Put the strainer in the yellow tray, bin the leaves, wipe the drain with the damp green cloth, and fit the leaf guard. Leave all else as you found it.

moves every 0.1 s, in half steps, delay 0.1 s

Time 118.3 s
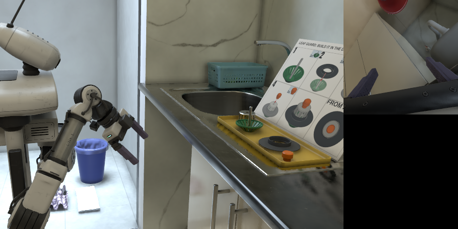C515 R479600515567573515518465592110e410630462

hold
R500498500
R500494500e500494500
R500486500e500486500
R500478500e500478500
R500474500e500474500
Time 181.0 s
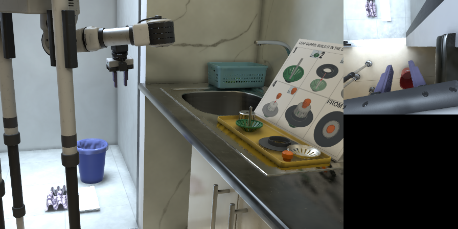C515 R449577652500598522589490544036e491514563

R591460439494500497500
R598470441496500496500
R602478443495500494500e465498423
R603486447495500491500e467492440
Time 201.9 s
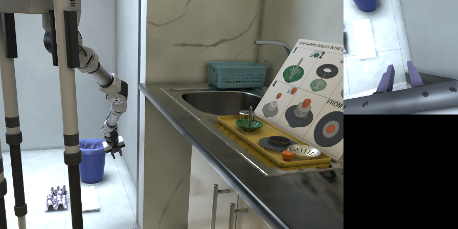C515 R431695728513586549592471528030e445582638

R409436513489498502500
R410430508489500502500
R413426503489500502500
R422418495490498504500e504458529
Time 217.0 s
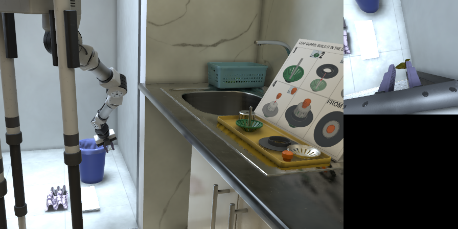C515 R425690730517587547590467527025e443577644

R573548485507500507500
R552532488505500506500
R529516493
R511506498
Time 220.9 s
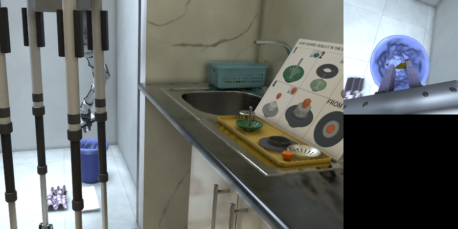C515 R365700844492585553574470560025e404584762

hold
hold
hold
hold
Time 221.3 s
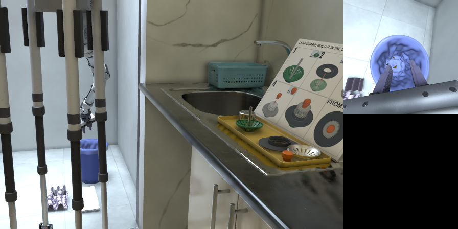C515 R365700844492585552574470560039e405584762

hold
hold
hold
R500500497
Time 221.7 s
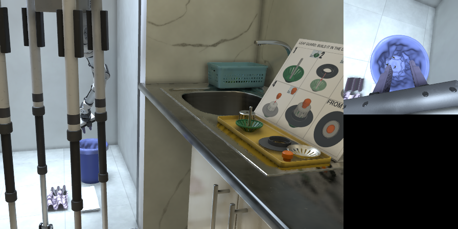C515 R365700844492585552574470560039e405584762

hold
hold
hold
B498499499
B493498496
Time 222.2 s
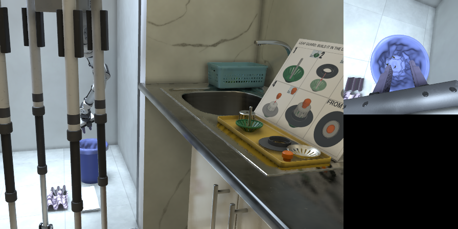C515 R365700844492585552574470560039e405584762

B485495492
B475492487
B466489482
B458487478
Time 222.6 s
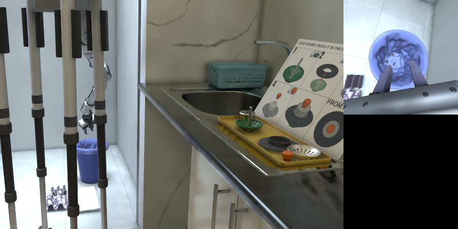C515 R370700838493585552576470558039e408584756

B451485474
B444483470
B439481467
B435480465
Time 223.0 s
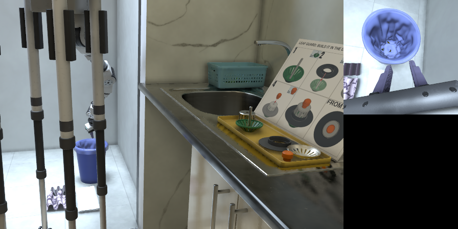C515 R387700818497585553580470552039e419584733

B432479464
B430479463
B430479463
B431479463
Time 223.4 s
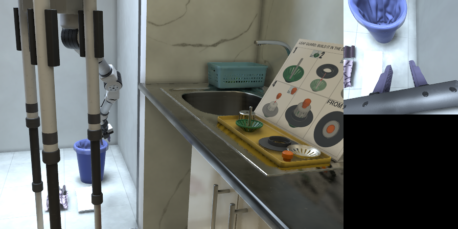C515 R408700787503585553585470544039e431584699

B433480464
B437481466
B442482469
B448484472
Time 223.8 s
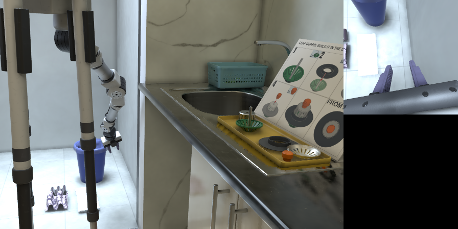C515 R426700754508585553589470535039e440584665

B455486476
B462488480
B471490484
B480493489
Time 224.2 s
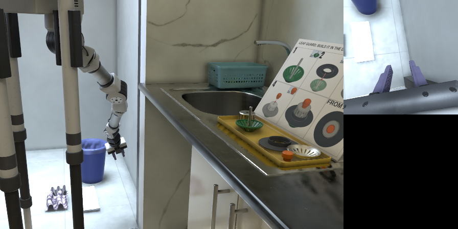C515 R436700730512585552591470528039e444584640

B489496494
hold
hold
hold
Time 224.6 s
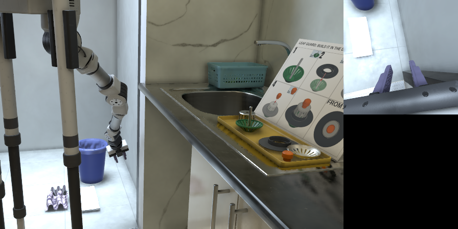C515 R439700723513585552592470526039e445584632

hold
hold
R481486503497500500500
R460470509494500500500
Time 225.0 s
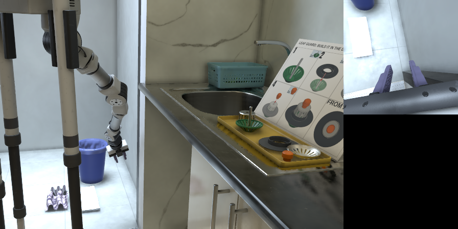C515 R439700723513585551592470527039e444584633

R437450514492498500500
R424438515490498501500
R417426513490498501500e508452536
R419420509487498501500
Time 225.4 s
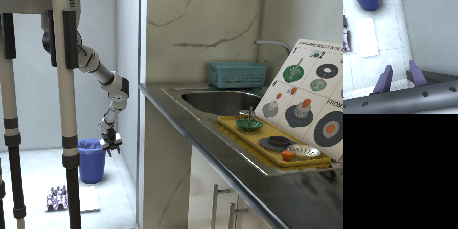C515 R428691726512587547591471529039e447578637

R425414501487498501500
R434410493487498501500
R447402481489498502500e527442518
R462398470487496504500e538436512
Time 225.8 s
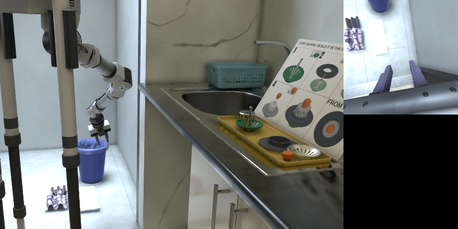C515 R412673726511591540591475533039e449568643

R479398459487496504500e548434499
R492400450489496502500e556438487
R508404441490498504500e563438475
R522408434491498505500e567440464
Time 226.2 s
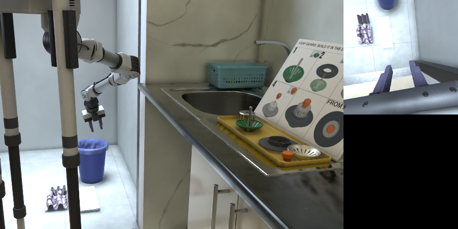C515 R406652718508594533590479537039e458555643

R534412431493498504500e570440452
R543418428493498504500e568438447
R547424427493498504500
R550426427494498503500
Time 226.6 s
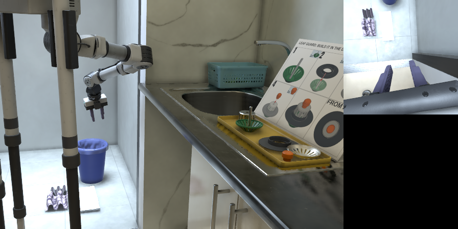C515 R412633704505596528590483540039e473542634

R552426426496498504500
R552426426496498504500
R552426426494498505500e548434413
R552426426494498505500
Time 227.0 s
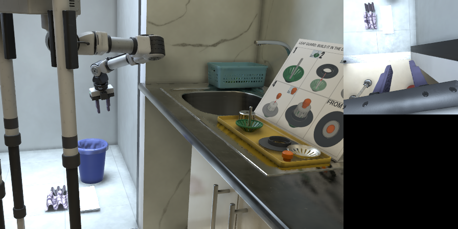C515 R422618689502597526590487542039e485531618

R553426427496498504500
R552426426496498504500
R552426426496498504500
R552426426496498504500e510436386
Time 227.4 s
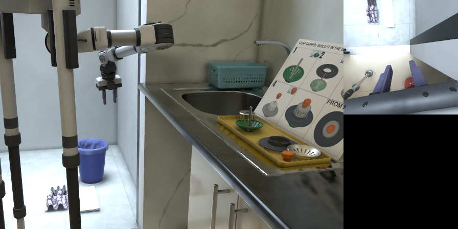C515 R432602673499597523589490544039e492518598

R553426427496498504500
R554426429496498504500
R559430431494498503500
R567434431494496503490
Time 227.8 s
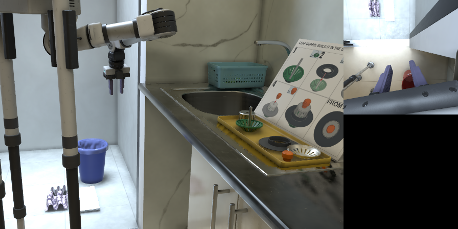C515 R442587658496598520588494546039e493506573

R575440434496496501500e469470385
R586448438496498498500
R593456442496500496500
R599466445495498494500
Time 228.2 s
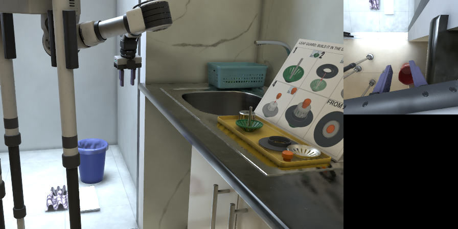C515 R457575644496599516587496549039e487500550

R604474451496498493500e470496438
R610482457496498490500e474496451
R614490462496498490500e480498464
R615498466495498488500e488502478
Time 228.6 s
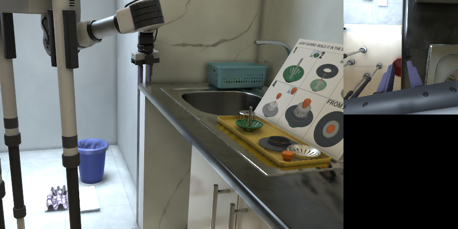C515 R478569633500599514586493550029e481499535

R615500469496500487500e492502485
R616502470496500487500e496506490
R618502469496498487500e500510494
R616502470496498487500e503508500
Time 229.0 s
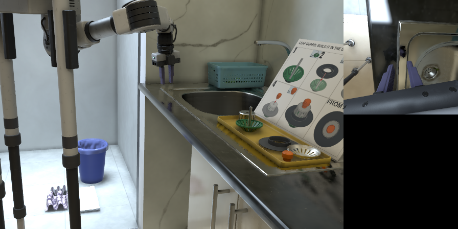C515 R502568626508599511585487551029e479500532

R615508471496498487500e507512505
R614516474496498487500e511518509
R612530474498498489500e515526513
R609540477499498490500e516532515
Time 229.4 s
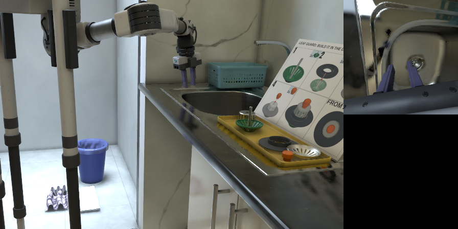C515 R526570620516598509583482553029e480503532

R603552482500498492500e520542519
R598562486502498493500e523548525
R590574489502498496500e523554528
R581582491503496497500e523562531
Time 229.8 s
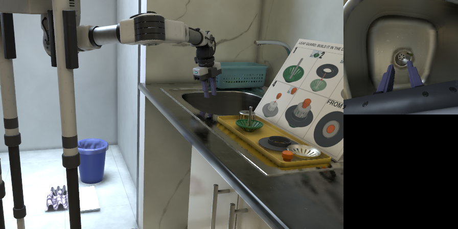C515 R547580616520598509581478554029e484511536

R572590496e520562533
R568596498504498499500
R564596499504498499500
R558590501503496500500
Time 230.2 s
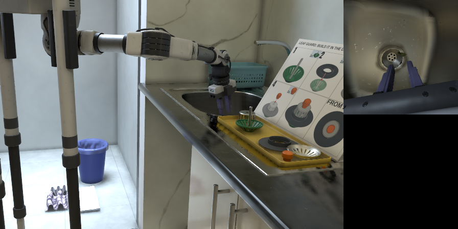C515 R563597614520597511580477555029e489524543

R545572502503496500500e511548544
R532552503
R517528501
hold
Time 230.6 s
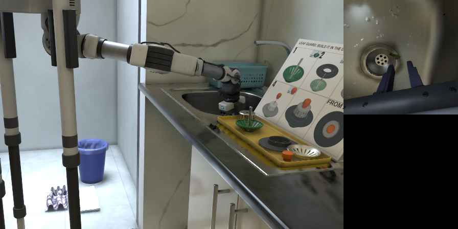C515 R573613613519597514579477557029e491535552

hold
hold
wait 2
R501500504
hold
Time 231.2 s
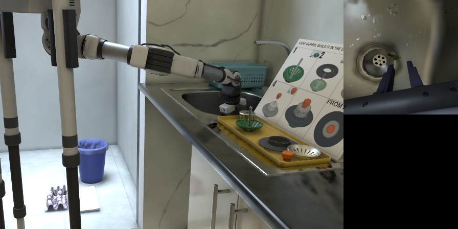C515 R573614613520597514579476556029e491536553

hold
R500500500
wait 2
R499520499500502500500
R497540497
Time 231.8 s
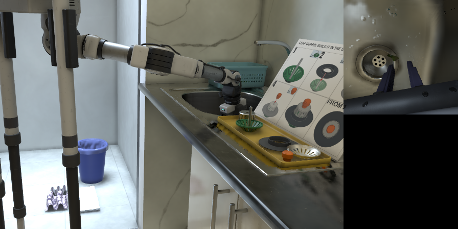C515 R574614614520597514579476556029e491536553

R494550497501502501500
R497542497
R499534499501502499500
R500530500
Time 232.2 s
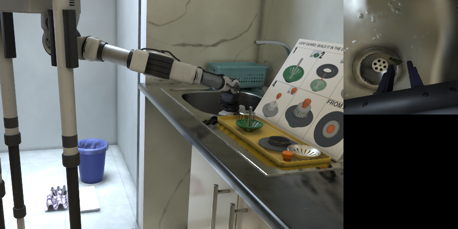C515 R573622613519597514580476555029e491541554

R500522500
R500512500e503500503
R494504500
R492504500
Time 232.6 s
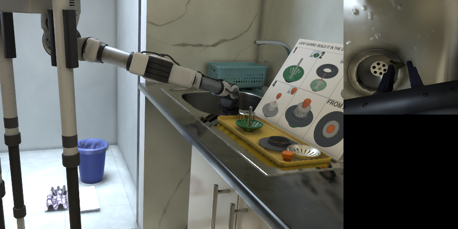C515 R573627613520597514580475555029e490543555

R490504501
R489504499
R489504499
R493504498
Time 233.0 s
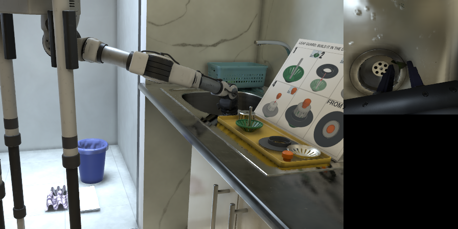C515 R572627613521597514580475554029e490543553

R496504498
hold
hold
R500504500499500501496
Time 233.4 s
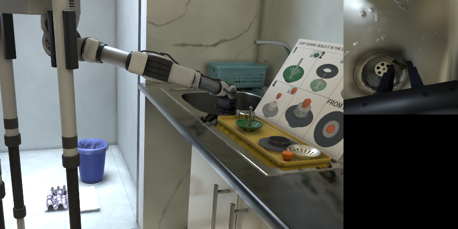C515 R570627613521597514580475555029e490543552

hold
hold
hold
hold
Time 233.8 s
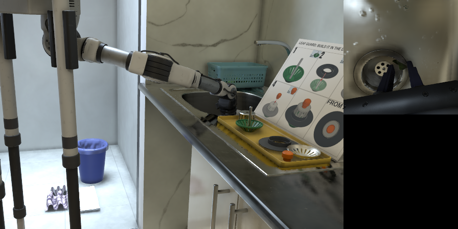C515 R571627613520597514580475555029e490543552

R499504501500500500496
hold
R500506500499500501496
hold
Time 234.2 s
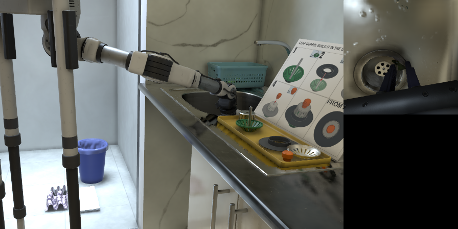C515 R571626613521597515580475554022e490543552

R499506501499500501496
hold
hold
hold
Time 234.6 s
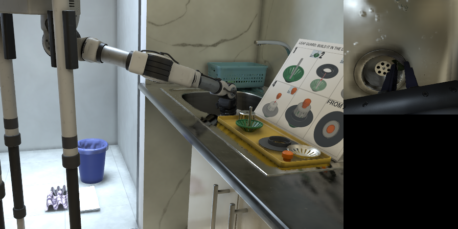C515 R571626613520597514580475555017e490542552

hold
hold
hold
R497506503
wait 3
R500500500500500500500
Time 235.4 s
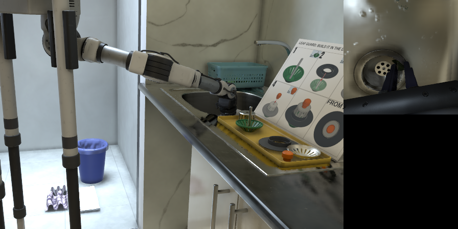C515 R571626613520597514580475555016e490542552

hold
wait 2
R500502500500500500511
hold
hold
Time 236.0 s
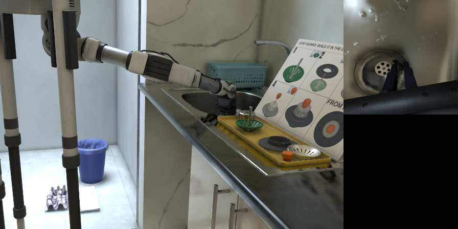C515 R570626613521597514580475555015e490542552

hold
hold
R501500501
R500496503500500500506
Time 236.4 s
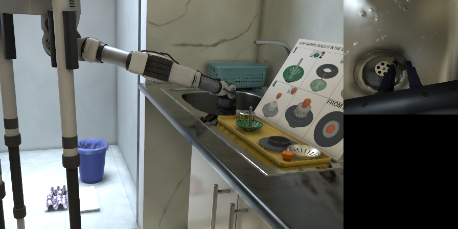C515 R570627613521597514580475555026e490542552

R500488503
R499480501500504503500
R500480500500512503500
R500482500500520503500
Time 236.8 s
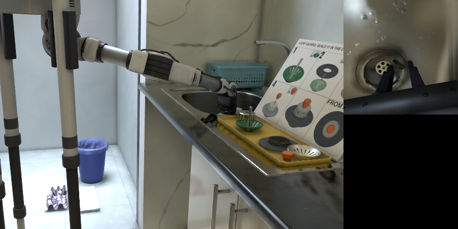C515 R570624613520597513581476553032e490541552

R501484499500526503500
R500484497498532504500
R500484497498536504500e505482512
R501484499498536504500e506480513
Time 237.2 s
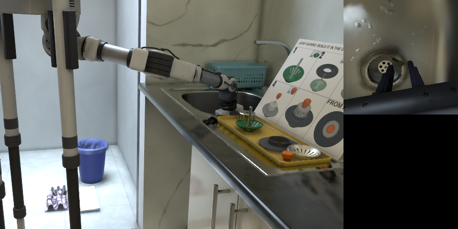C515 R570620613520598509591478536032e491539553

R500482497497534503500
R500486497499530501500
R501486499499524501500
R501492499499516501500
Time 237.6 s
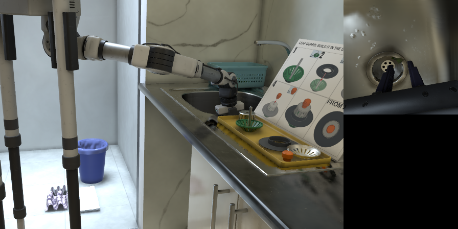C515 R570617612519598503597480514032e492536555

hold
hold
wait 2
R499502499
hold
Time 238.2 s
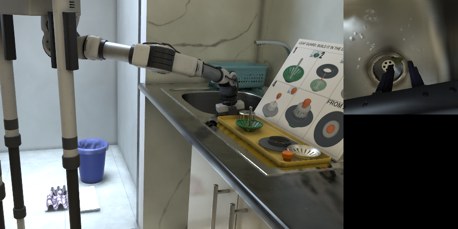C515 R571616612519598502598481509032e492535556

R500502497
hold
hold
hold
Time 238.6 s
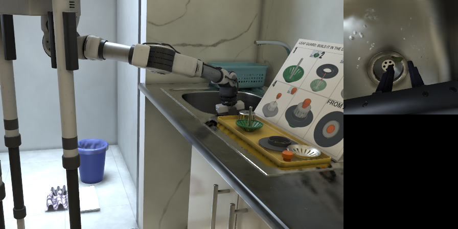C515 R571617612519598502598481509032e492535555

R501514501501500501500
R504528502500500503500
R504536502e500516521
R503530500
R501526499500500500500
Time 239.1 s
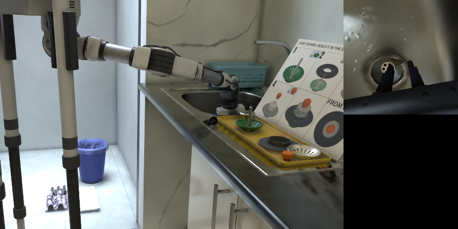C515 R571621612517598502598483509032e492538558

R500526500
R501520501
R500512500
hold
